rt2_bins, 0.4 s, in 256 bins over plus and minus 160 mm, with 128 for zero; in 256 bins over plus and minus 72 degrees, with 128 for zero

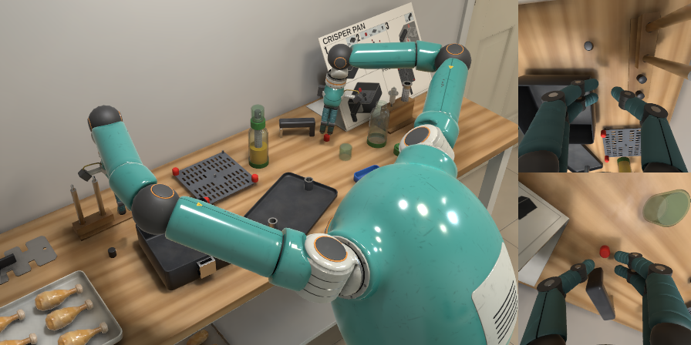R 448 -409 53, 9 5 -99, -43 90 0, 28, tips 0 -23 146, 12 22 146, -12 22 147. L 630 245 120, 0 0 -100, 91 -42 0, 18, tips 0 18 146, 12 -17 146, -12 -17 146. Base. Camera -287 895 1068, 47 -62 -63, -80 -60 -2

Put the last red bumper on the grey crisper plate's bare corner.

0 127 127 105 128 128 128 199 128 128 128 128 128 128 128 128 128 128 128 128 128 128 128 219 128 128 128 128 128 128 128 128 128 128 128 128
